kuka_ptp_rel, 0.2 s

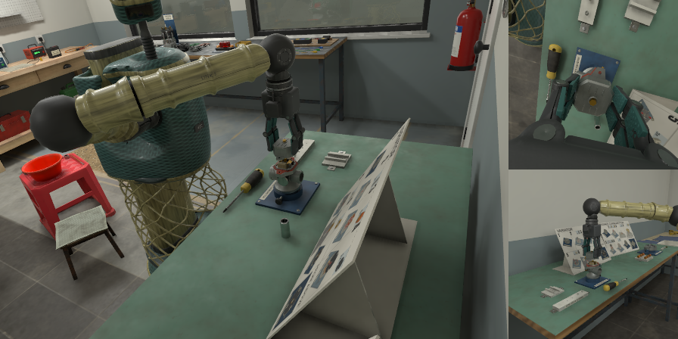R joints 123 51 73 105 -68 -94 -37, 696 -255 162, 0 0 -100, 100 -3 0, 56. Torso joints 466. Camera 1047 -978 574, -46 73 -51, 88 46 -13

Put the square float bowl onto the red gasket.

PTP_REL {A1 -0.59, A2 0.51, A3 -0.89, A4 0.65, A5 -0.88, A6 1.15, A7 -0.18}
GRIP(53.0)
